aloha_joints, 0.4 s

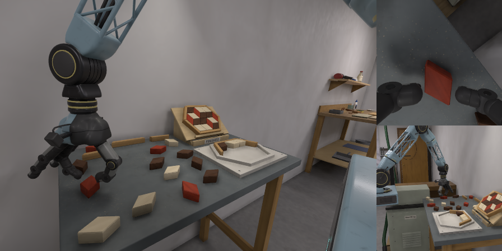R joints -10 36 15 110 -16 35 -3, 640 233 36, 1 0 -100, 78 62 1, 40, tips 0 -33 158, 30 124 157, 0 30 160, -30 125 157. Torso joints 506. Base. Camera 183 343 295, 68 -69 -24, -70 -71 7
[-0.171, 0.635, 0.268, 1.917, -0.274, 0.618, -0.056, 0.26, 0.000, -0.033, 0.158, 0.030, 0.124, 0.157, 0.000, 0.030, 0.160, -0.030, 0.125, 0.157, 0.506, 0.000, 0.000, 0.000]

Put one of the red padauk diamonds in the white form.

[-0.178, 0.655, 0.258, 1.919, -0.281, 0.595, -0.047, 0.26, 0.000, -0.033, 0.158, 0.030, 0.123, 0.158, 0.000, 0.030, 0.160, -0.030, 0.124, 0.157, 0.506, 0.000, 0.000, 0.000]
